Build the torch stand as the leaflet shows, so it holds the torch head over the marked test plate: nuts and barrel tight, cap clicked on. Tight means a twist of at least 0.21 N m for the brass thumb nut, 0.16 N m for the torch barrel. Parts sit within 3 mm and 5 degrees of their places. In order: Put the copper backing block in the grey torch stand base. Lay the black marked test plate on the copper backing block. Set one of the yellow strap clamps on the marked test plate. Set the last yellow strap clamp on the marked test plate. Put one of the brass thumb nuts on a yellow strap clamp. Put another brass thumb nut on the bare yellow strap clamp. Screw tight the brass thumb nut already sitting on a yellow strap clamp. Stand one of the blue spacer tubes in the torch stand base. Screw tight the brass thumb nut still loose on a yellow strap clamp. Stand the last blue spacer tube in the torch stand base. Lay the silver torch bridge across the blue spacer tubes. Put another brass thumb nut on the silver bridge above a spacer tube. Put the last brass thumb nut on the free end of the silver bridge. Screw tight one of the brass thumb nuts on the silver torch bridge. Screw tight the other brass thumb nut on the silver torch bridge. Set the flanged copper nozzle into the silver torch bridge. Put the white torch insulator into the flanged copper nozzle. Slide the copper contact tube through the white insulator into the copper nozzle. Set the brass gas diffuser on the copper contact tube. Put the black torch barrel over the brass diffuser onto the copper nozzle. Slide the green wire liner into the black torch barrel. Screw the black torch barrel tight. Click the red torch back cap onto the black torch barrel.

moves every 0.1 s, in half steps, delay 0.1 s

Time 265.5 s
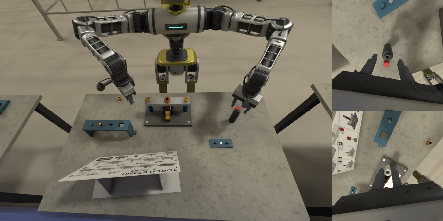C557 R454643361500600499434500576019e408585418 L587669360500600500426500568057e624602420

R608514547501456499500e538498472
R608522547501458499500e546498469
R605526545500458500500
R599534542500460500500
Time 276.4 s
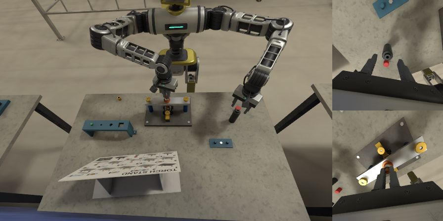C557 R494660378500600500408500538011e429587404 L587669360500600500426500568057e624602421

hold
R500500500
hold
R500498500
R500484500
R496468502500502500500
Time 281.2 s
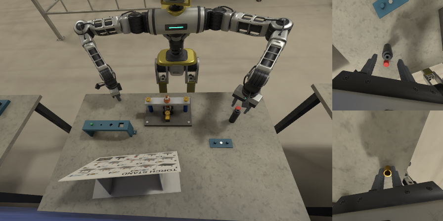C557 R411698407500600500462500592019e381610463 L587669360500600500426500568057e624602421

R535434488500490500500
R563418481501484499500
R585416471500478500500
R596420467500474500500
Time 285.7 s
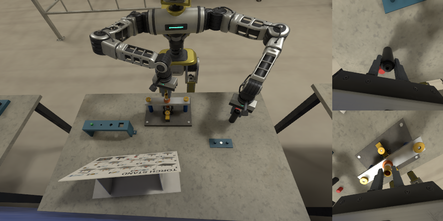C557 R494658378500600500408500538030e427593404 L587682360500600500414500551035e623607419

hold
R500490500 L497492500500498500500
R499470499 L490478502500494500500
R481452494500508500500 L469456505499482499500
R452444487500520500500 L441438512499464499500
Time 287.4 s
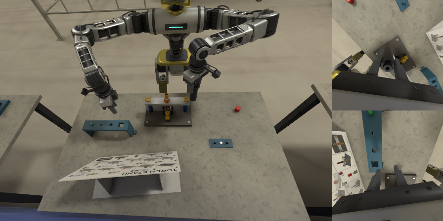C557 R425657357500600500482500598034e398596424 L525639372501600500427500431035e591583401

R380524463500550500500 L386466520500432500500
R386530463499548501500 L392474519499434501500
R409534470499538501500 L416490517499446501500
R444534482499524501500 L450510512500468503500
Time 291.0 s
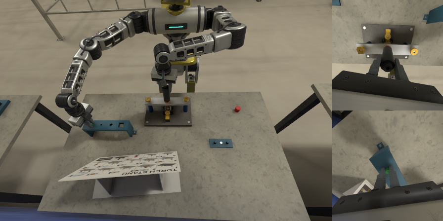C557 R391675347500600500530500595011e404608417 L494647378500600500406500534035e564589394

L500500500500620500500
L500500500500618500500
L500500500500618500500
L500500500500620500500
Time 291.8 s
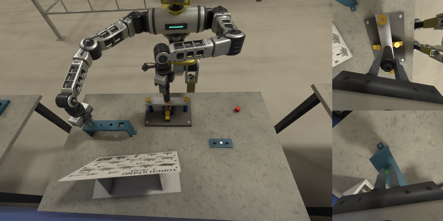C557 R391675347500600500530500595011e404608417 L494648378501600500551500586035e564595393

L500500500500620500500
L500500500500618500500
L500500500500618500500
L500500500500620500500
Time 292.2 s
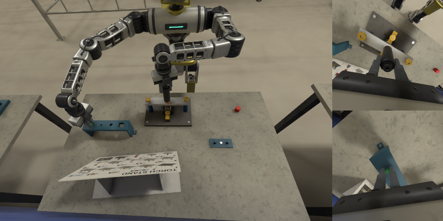C557 R391675347500600500530500595011e404608417 L494648378500600500599500516035e564597393

L500500500500620500500
L500500500500618500500
L500500500500618500500
L500500500500612500500
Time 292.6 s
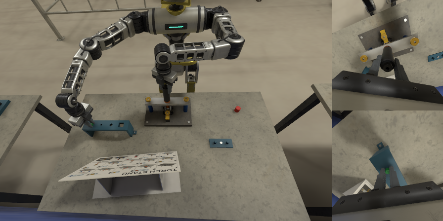C557 R391675347500600500530500595011e404608417 L494648378500600500575500434035e564599393

L500500500500572500500
hold
hold
hold
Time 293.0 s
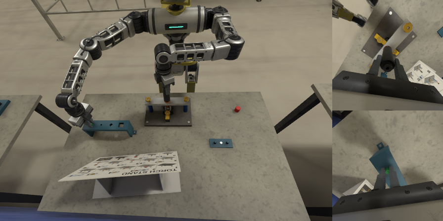C557 R391675347500600500530500595011e404608417 L494648378500600500541500409035e564600392

L500502500500452500510
L500502500500402500500e499488501
R500500500 L500500500500380500500
L499498499500380500500
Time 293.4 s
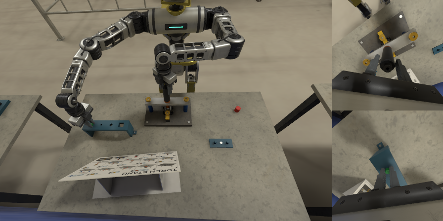C557 R391675347500600500530500595011e404608417 L494648378500600500577499437045e564599393

L499500499501380501500
L500502500501380501500
L500500500500380500500
L500500500500380500500
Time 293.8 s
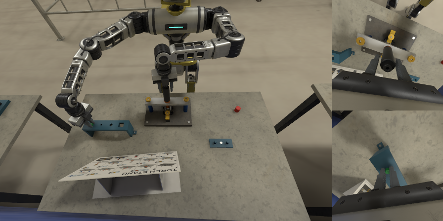C557 R391675347500600500530500595011e404608417 L494648378500600500598500520045e564597393

L500500500500380500500
L500500500500380500500
L500498500500380500500
L500500500500380500500
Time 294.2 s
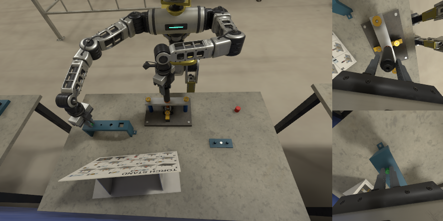C557 R391675347500600500530500595011e404608417 L494648378500600500547500588045e564596393

L500500500500380500500e500482503
L500500500500380500500
L500500500500380500500
L500500500500380500500
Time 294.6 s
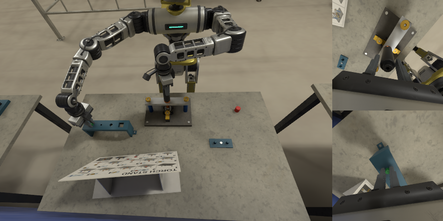C557 R391675347500600500530500595011e404608417 L494648378500600500461500592045e564593394

L500500500500380500500
L500500500499380499500
L500500500499380499500
L500500500500380500500
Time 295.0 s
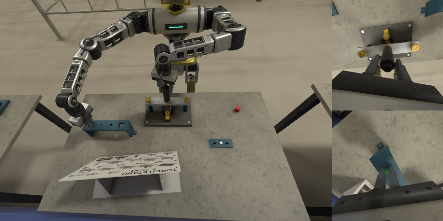C557 R391675347500600500530500595011e404608417 L494648378500600500404500528045e564590394

L500500500500380500500
L500500500500380500500
L499498501500380500500
L500500500500396500460e496478507
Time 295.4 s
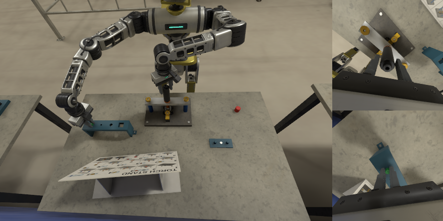C557 R391675347500600500530500595011e404608417 L494648378500600500418500443045e563587395

L500500500500478500460
L500500500500568500490
L500500500500614500490
L500500500500622500490
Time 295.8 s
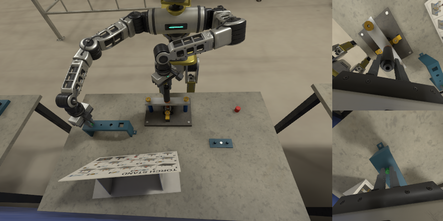C557 R391675347500600500530500595011e404608417 L494648378500600500416500446036e563585396

L500500500500622500500
L499500499500622500500
L499500499500622500500
L499500499501622501500
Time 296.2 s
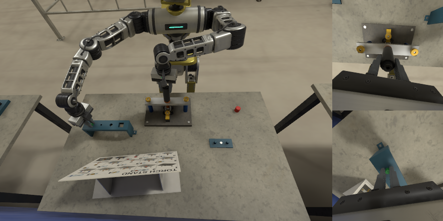C557 R391675347500600500530500595011e404608417 L494648378501600500405501532036e563589394

L500500500501622501500
L500500500500622503500
L500500500499622501500
L499500499500622500500
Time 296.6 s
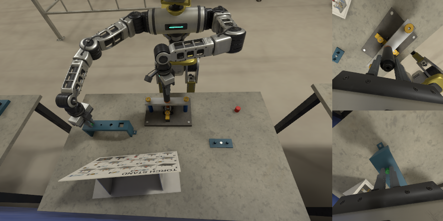C557 R391675347500600500530500595011e404608417 L494648378500600500466500594036e564593394

L499500499500622500500
L499500501500622500500
L500500500501622501500
L500500500501622501500
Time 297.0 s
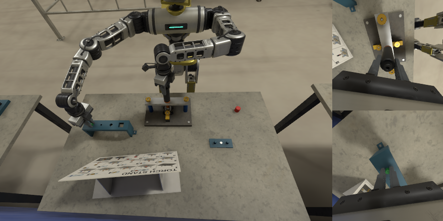C557 R391675347500600500530500595011e404608417 L494648378500600500553500585036e564596393

L500500500500622500500
L499500501500622500500
L499500501500622500500
L499500501500622500500
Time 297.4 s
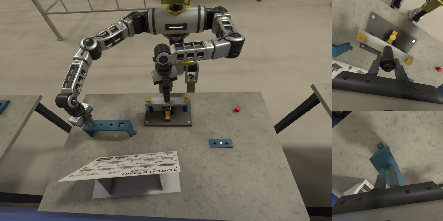C557 R391675347500600500530500595011e404608417 L494648378500600500599500511036e564598393

L500500500500622500500
L500500500500622500500
L500500500500622500500
L500500500500612500500
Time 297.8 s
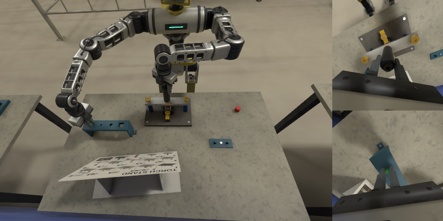C557 R391675347500600500530500595011e404608417 L494648378500600500571500429036e564600392

L500500500500572500500
hold
hold
hold
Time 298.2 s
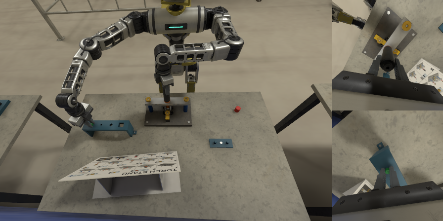C557 R391675347500600500530500595011e404608417 L494648378500600500535500406036e564601392

L500500500500454500510e501488501
L500500500500408500508
L500500500500390500500
L500500500500390500500
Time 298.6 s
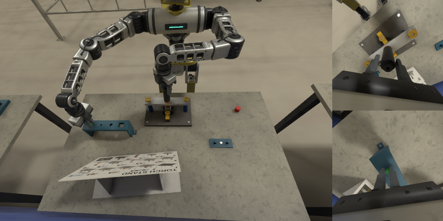C557 R391675347500600500530500595011e404608417 L494648378500600500563500422044e564599393

L500500500500388500500
L500500500500388500500
L500500500500388500500
L500500500500388500500
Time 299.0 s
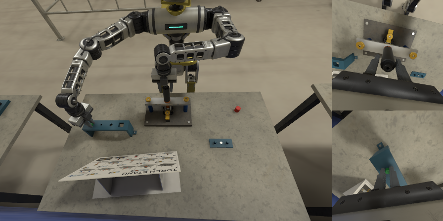C557 R391675347500600500530500595011e404608417 L494648378500600500600500504044e564598393

L500500500500388500500
L500500500500390500500
L500500500500390500500
L500500500500388500500
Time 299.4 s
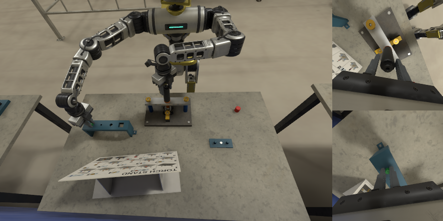C557 R391675347500600500530500595011e404608417 L494648378500600500565500576044e564596393

L500500500500388500500
L500500500500388500500
L500500500500388500500
L500498500500388500500
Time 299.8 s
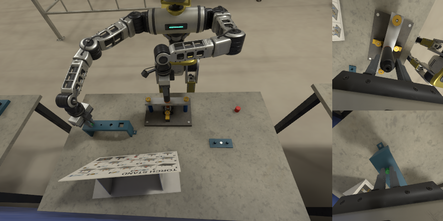C557 R391675347500600500530500595011e404608417 L494648378500600501488500599044e564595393

L500500500499390499500e499480504
L500500500499390499500
L500500500499388501500
L500500500499388501500
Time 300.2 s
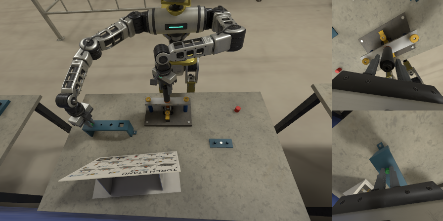C557 R391675347500600500530500595011e404608417 L493648378500600500419500559044e564591394

L500500500500388500500
L500500500500388500500
L500500500500388500500
L500500500500406500460
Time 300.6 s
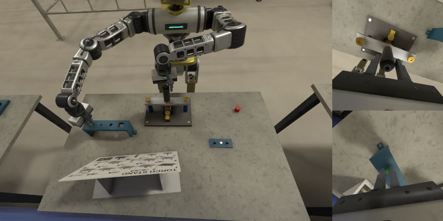C557 R391675347500600500530500595011e404608417 L494648378500600500402500481044e564589395

L500498500500484500460
L500500500500570500460
L500500500500614500490
L500500500500622500490
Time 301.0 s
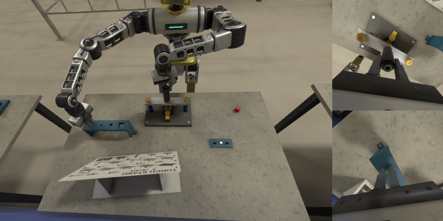C557 R391675347500600500530500595011e404608417 L494648378500600500401500487035e564588395

L500500500500622500490
L500500500500622500500
L500500500500622500500
L499500499500622500500
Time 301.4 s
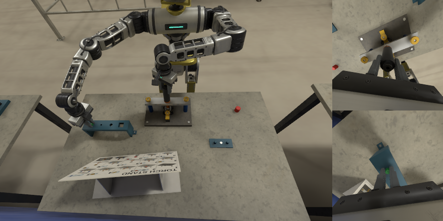C557 R391675347500600500530500595011e404608417 L494648378500600500429500570036e564592394

L499500499500622500500
L500500500500622500500
L500500500500622500500
L500500500500622500500
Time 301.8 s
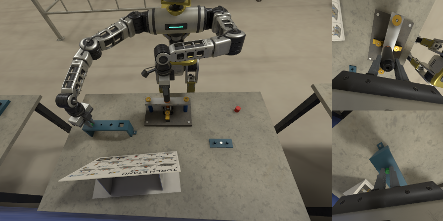C557 R391675347500600500530500595011e404608417 L494648378500600500510500599036e564595393

L499500499500622500500
L499500499500622500500
L500500500500622500500
L500500500499622501500e503500500
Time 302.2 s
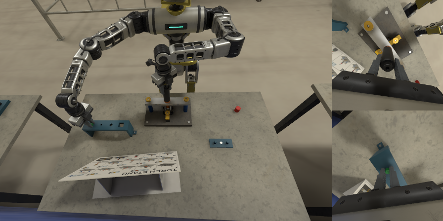C557 R391675347500600500530500595011e404608417 L494648378501600500584499554036e564597393

L500500500499622501500
L499500499500622500500
L499500499500622500500
L500500500500622500500
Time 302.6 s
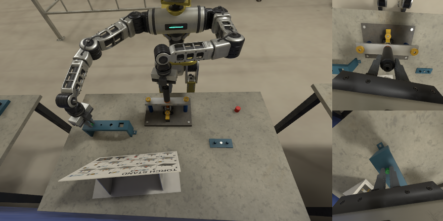C557 R391675347500600500530500595011e404608417 L494648378500600500598500478036e564598393

L500500500500622500500
L500500500500612500500
L500500500500572500500
hold
